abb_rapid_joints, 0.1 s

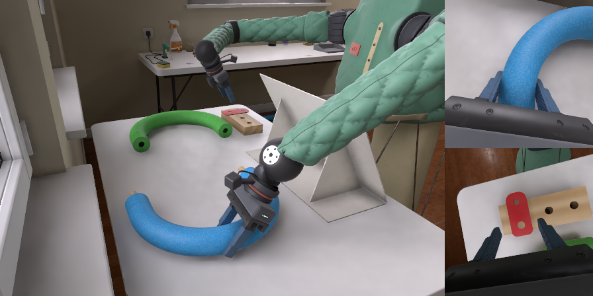R joints 82 50 -88 115 -74 102 -120, 604 -207 106, -44 -6 -89, -13 99 0, 68. L joints -54 127 19 101 -120 23 71, 841 531 25, 57 3 -82, 5 -100 0, 56. Torso joints 555. Base. Camera 1000 1052 497, -26 -87 -43, -96 28 0
T_ROB_R: MoveAbsJ [82.3,50.1,-87.9,115.1,-73.9,102.3,-120.4], vmax, fine, tool0;
T_ROB_R: g_MoveTo 68.5;
T_ROB_L: MoveAbsJ [-54.4,127.1,19.0,100.9,-119.8,23.4,70.9], vmax, fine, tool0;
T_ROB_L: g_MoveTo 55.9;
Set_torso [554.5];
Set_base [0.0,0.0,0.0];

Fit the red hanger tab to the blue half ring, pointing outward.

T_ROB_R: MoveAbsJ [80.9,50.3,-88.5,115.6,-75.3,101.5,-120.4], vmax, fine, tool0;
T_ROB_L: MoveAbsJ [-54.5,127.0,19.1,100.9,-120.1,23.6,71.1], vmax, fine, tool0;
T_ROB_L: g_MoveTo 47.4;
